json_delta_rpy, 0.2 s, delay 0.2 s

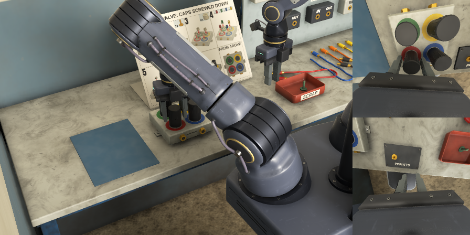R 399 -118 154, 0 0 -100, 15 -99 0, 24. L 491 175 77, 0 0 -100, -26 -97 0, 50. Base. Camera -525 679 860, 73 -37 -57, -48 -88 -5

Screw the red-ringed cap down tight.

{"left": {"position": {"x": 0.1, "y": 0.2, "z": -0.3}, "rotation": {"roll": -0.2, "pitch": 0.2, "yaw": 24.3}}}
